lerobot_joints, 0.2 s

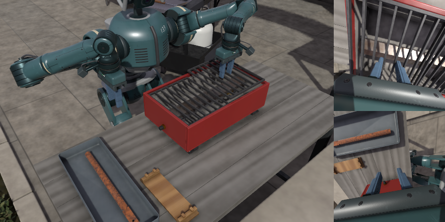R joints 123 71 -92 117 -66 110 -40, 343 -314 223, 1 1 -100, -100 1 -1, 42. L joints 117 43 -100 108 -66 94 -116, 405 166 173, -5 0 -100, 0 -100 0, 33. Torso joints 278. Base. Camera 1074 -653 799, -62 47 -62, 62 79 -2
{"right_j1.pos": 123.1, "right_j2.pos": 71.3, "right_j3.pos": -91.9, "right_j4.pos": 117.1, "right_j5.pos": -66.1, "right_j6.pos": 110.4, "right_j7.pos": -39.7, "right_grip.pos": 38, "left_j1.pos": 117.4, "left_j2.pos": 42.9, "left_j3.pos": -100.1, "left_j4.pos": 107.7, "left_j5.pos": -65.8, "left_j6.pos": 93.7, "left_j7.pos": -116.3, "left_grip.pos": 30, "t1.pos": 277.9, "forward.pos": 0.0, "left.pos": 0.0, "turn_left.pos": 0.0}

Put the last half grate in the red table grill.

{"right_j1.pos": 123.1, "right_j2.pos": 71.4, "right_j3.pos": -91.9, "right_j4.pos": 117.2, "right_j5.pos": -66.1, "right_j6.pos": 110.4, "right_j7.pos": -39.7, "right_grip.pos": 38, "left_j1.pos": 117.1, "left_j2.pos": 43.0, "left_j3.pos": -100.2, "left_j4.pos": 107.9, "left_j5.pos": -66.1, "left_j6.pos": 93.5, "left_j7.pos": -116.2, "left_grip.pos": 0, "t1.pos": 278.1, "forward.pos": 0.0, "left.pos": 0.0, "turn_left.pos": 0.0}
